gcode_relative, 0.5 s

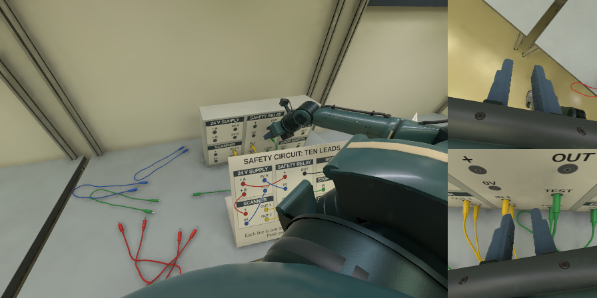R 398 -575 181, 60 -13 -79, -21 -98 0, 22. L 325 417 368, 46 1 -89, 1 -100 0, 25. Base. Head -41 40. Camera 93 -55 586, 58 -50 -64, -65 -76 0

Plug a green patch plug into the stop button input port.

T1 G91 G1 X29.6 Y109.4 Z-16.5 A-0.3 B-4.9 C35.2 S22.3
